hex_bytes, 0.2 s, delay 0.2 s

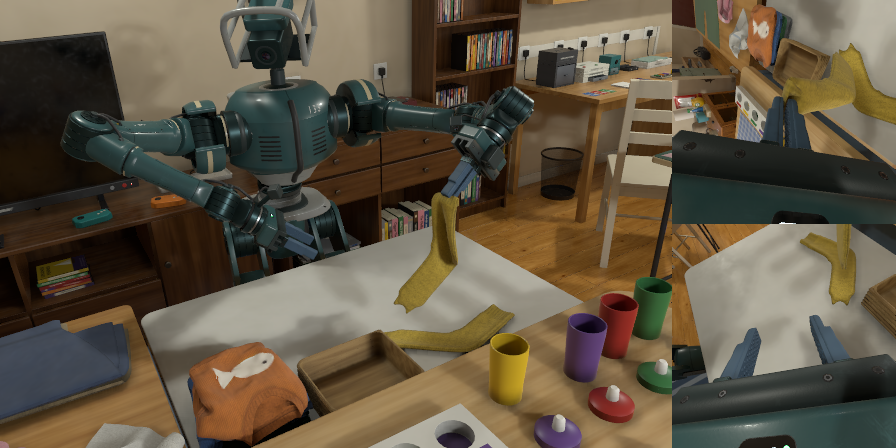R -90 560 1091, 81 58 13, 15 1 -99, 60. L 194 409 986, -63 66 -41, 56 75 35, 4. Base. Camera 1496, -2 42 91, 100 6 0

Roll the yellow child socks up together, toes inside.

80080080080080080075682776C8E681F84783EF28800800800
